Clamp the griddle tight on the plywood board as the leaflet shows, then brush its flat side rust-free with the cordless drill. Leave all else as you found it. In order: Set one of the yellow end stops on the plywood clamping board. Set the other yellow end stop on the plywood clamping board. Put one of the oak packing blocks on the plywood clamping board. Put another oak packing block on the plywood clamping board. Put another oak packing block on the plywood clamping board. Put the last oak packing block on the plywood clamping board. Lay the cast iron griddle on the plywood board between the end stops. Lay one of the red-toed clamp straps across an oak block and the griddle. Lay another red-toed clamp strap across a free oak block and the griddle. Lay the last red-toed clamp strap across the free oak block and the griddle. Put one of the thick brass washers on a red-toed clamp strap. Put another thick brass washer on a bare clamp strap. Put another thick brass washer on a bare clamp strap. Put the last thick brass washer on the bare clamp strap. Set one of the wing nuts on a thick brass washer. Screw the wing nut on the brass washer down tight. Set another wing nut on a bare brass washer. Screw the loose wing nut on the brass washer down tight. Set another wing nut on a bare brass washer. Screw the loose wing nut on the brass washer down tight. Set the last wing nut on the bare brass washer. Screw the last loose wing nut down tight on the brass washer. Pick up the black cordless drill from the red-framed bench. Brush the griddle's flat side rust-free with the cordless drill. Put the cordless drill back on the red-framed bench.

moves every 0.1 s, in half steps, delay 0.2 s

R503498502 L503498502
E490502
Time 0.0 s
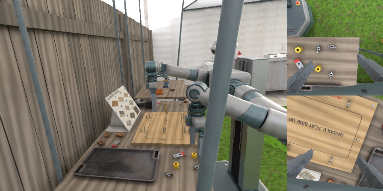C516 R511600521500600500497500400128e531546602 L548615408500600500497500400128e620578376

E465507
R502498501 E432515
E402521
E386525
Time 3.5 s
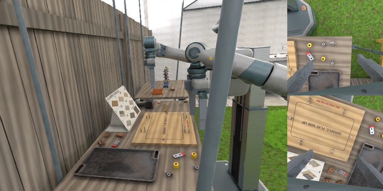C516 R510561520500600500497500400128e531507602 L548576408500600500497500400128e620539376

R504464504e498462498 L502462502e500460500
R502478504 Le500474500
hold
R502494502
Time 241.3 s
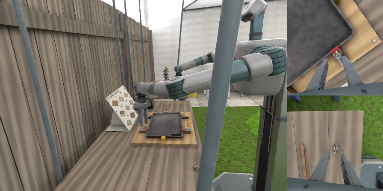C516 R581626665500600500594500467034e664536668 L491635529501600499437500423041e539554459

L550498509502472502500
L553498490502470500500
L546498471500470500500
L531498460500470498500e496504454
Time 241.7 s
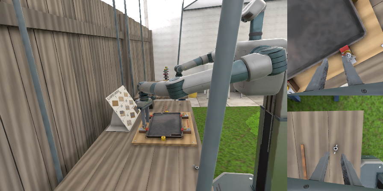C516 R581626665500600500594500466034e664536668 L496635533499600500449500414040e540555461

L508498456500470498500e497500462
L486500458500470498500e498498478
L466500468500472500500
L449498479500470500500
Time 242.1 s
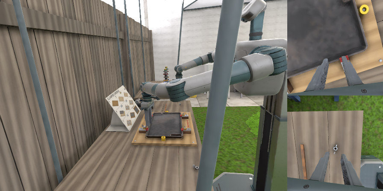C516 R582626665500600500594500466034e664536668 L500635528500600500464500407039e539556453

L440498495500470500500
L437498514500470500500
L449498530500472502500
L468498538500472502500
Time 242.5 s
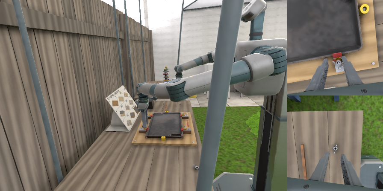C516 R582626665500600500594500467034e664536668 L491635526501600500482500402040e540556457

L493496542500472502500
L517496540500472502500
L538496532500472502500
L552498519502470502500
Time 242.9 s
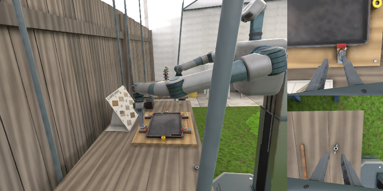C516 R581626665500600500594500467034e664536668 L487635531500600499497499400041e541555466

L555500500502470500500e495508464
L555500490504470497500
L533498468500470498500
L510498455500470498500
